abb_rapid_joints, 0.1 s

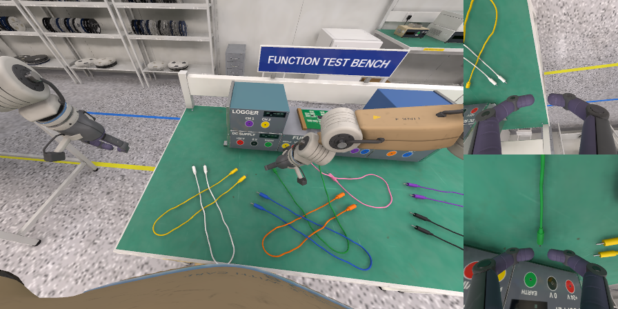R joints 95 23 -113 101 -50 -22 48, 474 -126 886, 41 20 -89, -44 90 0, 19, tips 0 -18 130, 0 17 130. L joints 142 62 -128 128 -74 8 56, 366 372 1043, 29 -3 -96, 10 99 0, 19, tips 0 18 130, 0 -17 130. Torso joints 519. Base. Camera 97 9 1384, 64 6 -77, 10 -99 0
T_ROB_R: MoveAbsJ [94.6,22.6,-113.4,100.8,-49.9,-21.8,47.6], vmax, fine, tool0;
T_ROB_R: g_MoveTo 18.7;
T_ROB_R: Set_thumb [0.0,-17.9,129.7];
T_ROB_R: Set_index [0.0,17.5,130.1];
T_ROB_L: MoveAbsJ [141.8,62.4,-127.5,127.9,-73.8,8.5,56.2], vmax, fine, tool0;
T_ROB_L: g_MoveTo 18.6;
T_ROB_L: Set_thumb [0.0,18.2,129.9];
T_ROB_L: Set_index [0.0,-17.0,130.4];
Set_torso [519.3];
Set_base [0.0,0.0,0.0];

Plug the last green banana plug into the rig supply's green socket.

T_ROB_R: MoveAbsJ [92.3,21.7,-116.6,99.0,-45.2,-24.0,46.8], vmax, fine, tool0;
T_ROB_R: g_MoveTo 18.3;
T_ROB_R: Set_thumb [0.0,-17.8,129.7];
T_ROB_R: Set_index [0.0,17.6,130.0];
T_ROB_L: MoveAbsJ [141.9,62.3,-127.4,127.9,-73.9,8.6,56.2], vmax, fine, tool0;
T_ROB_L: g_MoveTo 18.5;
T_ROB_L: Set_thumb [0.0,17.9,129.7];
T_ROB_L: Set_index [0.0,-17.3,130.6];
Set_torso [518.5];
Set_base [0.0,-0.1,0.0];
